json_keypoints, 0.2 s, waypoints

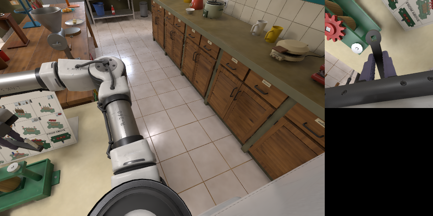R 635 345 251, 0 0 -100, 84 -54 0, 17. Base. Head -22 49. Camera 243 -29 685, 61 -25 -75, -37 -93 0
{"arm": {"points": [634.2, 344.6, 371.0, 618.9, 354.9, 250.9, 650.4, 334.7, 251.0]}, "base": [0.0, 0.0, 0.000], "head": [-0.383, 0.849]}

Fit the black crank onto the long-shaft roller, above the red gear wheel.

{"arm": {"points": [605.1, 394.3, 373.0, 599.1, 402.0, 253.0, 612.3, 386.9, 253.0]}}
